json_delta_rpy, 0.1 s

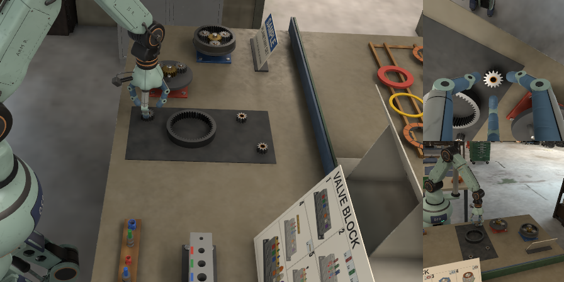R 371 243 906, 0 0 -100, 22 97 0, 53, tips 0 -34 146, 30 17 147, -30 17 147. Base. Camera 265 -963 1893, 18 71 -68, 98 -19 7

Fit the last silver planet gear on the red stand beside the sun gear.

{"arm": {"position": {"x": -0.2, "y": 0.0, "z": -8.1}}}
